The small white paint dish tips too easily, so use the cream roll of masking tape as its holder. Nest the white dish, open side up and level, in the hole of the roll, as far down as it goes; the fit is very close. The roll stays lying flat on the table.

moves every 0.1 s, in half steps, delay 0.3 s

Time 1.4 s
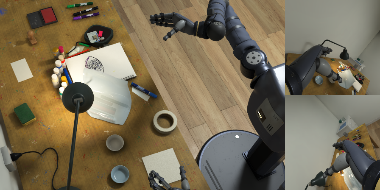C559 R526786497409508458459506591096t515488623i521606624m504606625r487607622l472604602e598819561 L535820363463521591591530530096t515512623i521394624m504394625r487393622l472396602e633872330

hold
Rm500498500
Ri498500500m500481499r500489501l500498501
Ri496500500m500456485r500458494l502476507
Ri495500500m502445462r502436467l506446496
Rm502458456r503449447l507439468
Ri498500500m502482468r502476456l504462454
Rl502488463
Rm500499494l500500483
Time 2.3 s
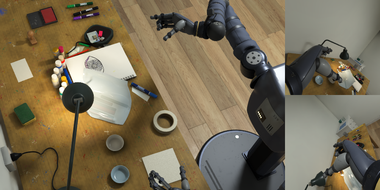C559 R526786497409508458459506591073t515488623i516605624m505548591r489543591l477551598e598819561 L535820363463521591591530530096t515512623i521394624m504394625r487393622l472396602e633872330

Rt500501500i500499500m500500496r500501495l501500494
R495508493503498497500t500504501i500496501
R489522482505496494500t500521504i500479504m500499497r500500496l501500498
R482538467509494490500t500502501i500499501m500500499r500500499l500501500
R473554453516490485500
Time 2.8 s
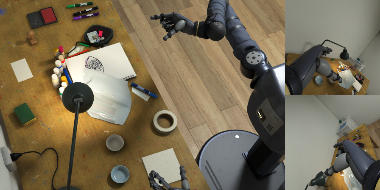C559 R526787496410509458458506591069t515489623i516603624m506544575r490540567l479539560e597819561 L535820363463521591591530530096t515512623i521394624m504394625r487393622l472396602e633873330

R467564445519488482500i500509498l500500501
R465570441519486479500
R465572438519486479500
R465572438519486479500
R465574438519486479500
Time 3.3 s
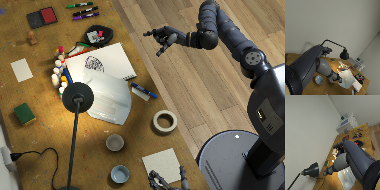C559 R519803483417528452450500586065t515492624i516601625m506544574r490540566l479539560e584825555 L535820363463521591591530530096t515512623i521394624m504394625r487393622l472396602e633872330

R466574439520486481500
R465574441520486481500e457526452
R464574439519488479500e457524449
R465574438519488479500
R466576439519486479500
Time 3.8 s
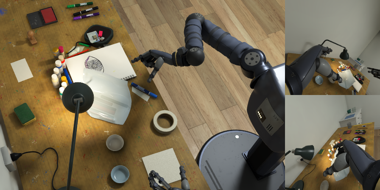C559 R509825466432553449438495578066t515492624i516602625m506544574r490540566l479539560e570834542 L535820363463521591591530530096t515512623i521394624m504394625r487393622l472396602e633872330

R465576441519486479500
R465576441520486481500
R466578439520486481500
R466578439519486479500e474516443
R466578442519486479500e475512442
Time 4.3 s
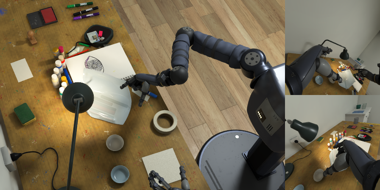C559 R500847449451574454428495569066t515492624i516602625m506544574r490540566l479539560e560842527 L535820363463521591591530530096t515512623i521394624m504394625r487393622l472396602e633872330

R465578443520486481500e478514439
R468580443520486481500
R469578445518488481500
R473570453512492487500
R479558461505496494500
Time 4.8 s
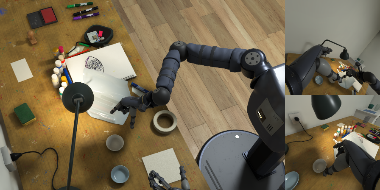C559 R491867435471588463419497558066t515492624i516602625m506544574r490540566l479539560e554845513 L535820363463521591591530530096t515512623i521394624m504394625r487393622l472396602e633873330

R483546471
R489534479500500500500
R494520489
hold
R500500500
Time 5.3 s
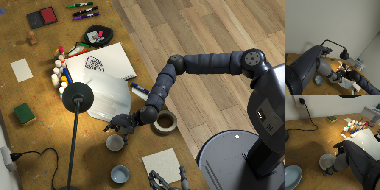C559 R485885424481593469416500554066t515492624i516602625m506544574r490540566l479539560e552851497 L535820363463521591591530530096t515512623i521394624m504394625r487393622l472396602e633872330

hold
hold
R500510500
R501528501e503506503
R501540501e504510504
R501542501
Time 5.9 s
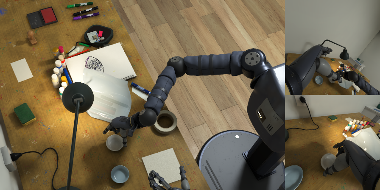C559 R485886423480593469416500554066t515492624i516602625m506544574r490540566l479539560e552852496 L535820363463521591591530530096t515512623i521394624m504394625r487393622l472396602e633872330

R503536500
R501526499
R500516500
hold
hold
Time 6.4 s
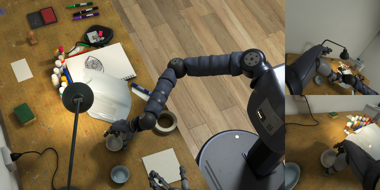C559 R485896423481593469416500554066t515492624i516602625m506544574r490540566l479539560e553855497 L535820363463521591591529530096t515512623i521394624m504394625r487393622l472396602e633873330

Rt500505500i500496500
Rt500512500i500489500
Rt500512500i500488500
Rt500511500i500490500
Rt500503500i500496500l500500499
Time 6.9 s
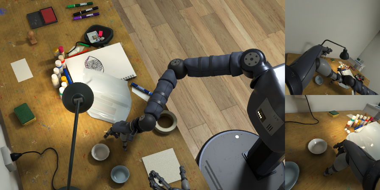C559 R485898423480593469416500554064t515493624i516600625m506544574r490540566l479539560e553856497 L535820363463521591591530530096t515512623i521394624m504394625r487393622l472396602e633873330

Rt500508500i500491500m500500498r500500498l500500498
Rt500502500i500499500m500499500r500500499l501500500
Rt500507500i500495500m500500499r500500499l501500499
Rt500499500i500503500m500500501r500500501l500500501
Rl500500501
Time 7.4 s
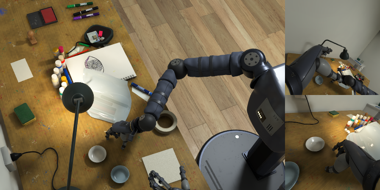C559 R485898423480593469416500554043t515507625i516586626m506544574r490540566l478539559e553856497 L535820363463521591591530530096t515512623i521394624m504394625r487393622l472396602e633873330

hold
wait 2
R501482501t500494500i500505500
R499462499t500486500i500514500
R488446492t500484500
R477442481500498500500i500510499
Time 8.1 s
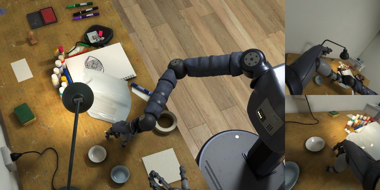C559 R485897423481593469416500554041t515508625i516586626m506544574r490540566l479539560e553855497 L535820363463521591591530530096t515512623i521394624m504394625r487393622l472396602e633873330

R455458466e485470454
R440482453500498500500e489476430
R441496454e494480429
R450500462500498503500
R462500473500498503500
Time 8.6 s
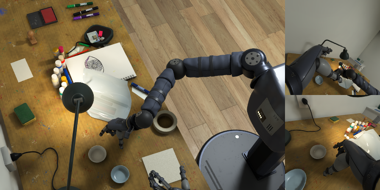C559 R480885419481593469415500553065t515492624i515601625m506544574r490540566l479539560e550850491 L535820363463521591591530530096t515512623i521394624m504394625r487393622l472396602e633873330

R474500481
R487500491
hold
hold
hold
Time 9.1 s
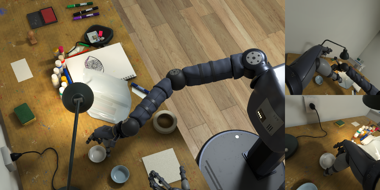C559 R467885410481593469414500552066t515492624i515602625m506544574r490540566l479539560e550845474 L535820363463521591591530530096t515512623i521394624m504394625r487393622l472396602e633873330

R500514500
R500528500
R500538500
R500540500
R501536499
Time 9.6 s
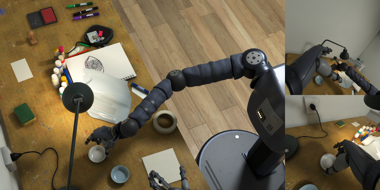C559 R467886410480593469414499552066t515492624i515602625m506544574r490540566l479539560e550846474 L535820363463521591591530530096t515512623i521394624m504394625r487393622l472396602e633873330

R501528499
R501522499
R500516500
hold
hold
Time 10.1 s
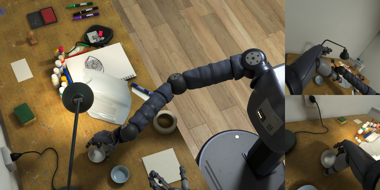C559 R467896409481593469414500552066t515492624i515602625m506544574r490540566l479539560e551850472 L535820363463521591591530530096t515512623i521394624m504394625r487393622l472396602e633873330

Rt500505500i500494500
Rt500513500i500487500
Ri500487500
Rt500511500i500499500
R500500500t500502501i500496501l500500499
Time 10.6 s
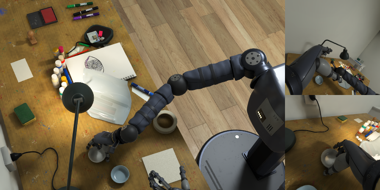C559 R467898409480593469414499552057t515497625i515595625m506544574r490540566l479539560e552851472 L535820363463521591591530530096t515512623i521394624m504394625r487393622l472396602e633873330

Rt500506501i500491501m500500497r500500497l500500498
Rt500508501i500485501l501500497
Rt500510501i500488501m500500497r500500497
Rt500512500i500488500m500500497r500500497l501501497
Ri501489500m500500497r500500497
